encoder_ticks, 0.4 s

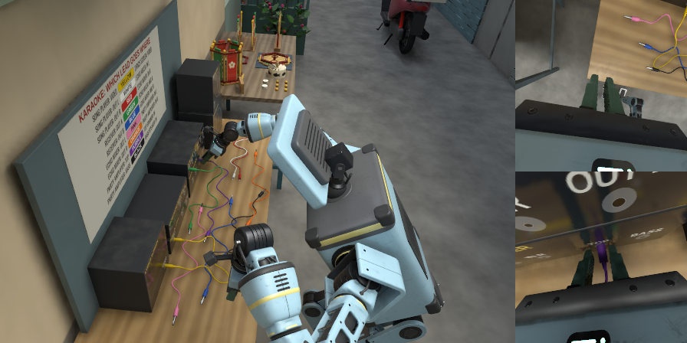R joints 134 65 -119 70 100 -36 2, 667 -559 829, 62 1 -79, 2 -100 0, 25. L joints 145 70 -74 124 107 -108 58, 405 326 1058, 23 0 -97, 1 -100 0, 12. Torso joints 321. Base. Camera 313 959 1934, 5 -80 -60, -99 -10 4
3573,2790,692,2846,3188,1639,2066,25,3698,2840,1212,3458,3264,814,2706,12,321,0,0,2048

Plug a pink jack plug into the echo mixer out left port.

3661,2847,685,2965,3069,1568,2204,31,3697,2841,1211,3457,3263,814,2704,12,321,0,0,2048
